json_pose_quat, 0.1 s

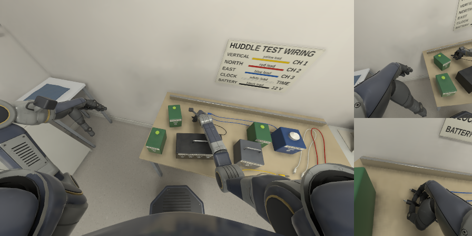R 627 -141 30, 22 36 -90, 85 -52 0, 1, tips 18 34 106, 19 56 108, 6 44 64, -10 41 57, -22 41 52. L 372 303 390, 0 -34 -94, -100 1 0, 96, tips 15 12 123, 21 -106 124, 4 -106 125, -13 -107 122, -28 -104 102. Base. Camera 106 0 766, 58 -1 -81, -2 -100 0
{"right": {"position": [0.627, -0.141, 0.030], "rotation": [0.107, -0.851, -0.478, -0.190], "gripper": 0.001, "thumb": [0.018, 0.034, 0.106], "index": [0.019, 0.056, 0.108], "middle": [0.006, 0.044, 0.064], "ring": [-0.010, 0.041, 0.057], "little": [-0.022, 0.041, 0.052]}, "left": {"position": [0.372, 0.303, 0.390], "rotation": [0.121, 0.695, -0.699, 0.122], "gripper": 0.096, "thumb": [0.015, 0.012, 0.123], "index": [0.021, -0.106, 0.124], "middle": [0.004, -0.106, 0.125], "ring": [-0.013, -0.107, 0.122], "little": [-0.028, -0.104, 0.102]}, "base": [0.000, 0.000, 0.000]}

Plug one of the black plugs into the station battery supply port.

{"right": {"position": [0.627, -0.141, 0.035], "rotation": [0.108, -0.851, -0.478, -0.189], "gripper": 0.000, "thumb": [0.018, 0.038, 0.104], "index": [0.019, 0.052, 0.106], "middle": [0.006, 0.045, 0.064], "ring": [-0.010, 0.042, 0.057], "little": [-0.021, 0.041, 0.053]}, "left": {"position": [0.373, 0.303, 0.390]}}
